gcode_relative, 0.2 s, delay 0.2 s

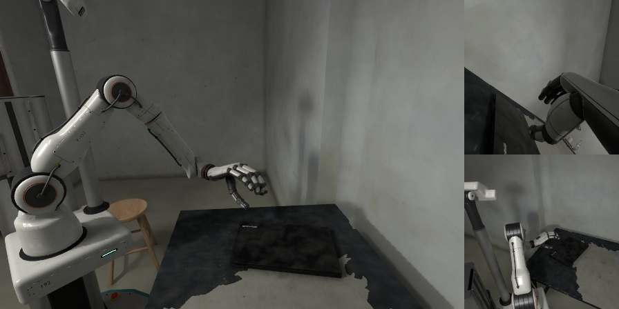R 385 558 144, 78 -2 -63, 61 27 74, 73, tips 21 19 176, 30 113 178, 6 113 178, -18 114 173, -39 117 155. Camera 902 -56 562, -68 67 -30, 71 70 -4

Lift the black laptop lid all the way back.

G91 G1 X1.3 Y0.5 Z-1.2 A-0.3 B0.0 C-0.2 S72.6
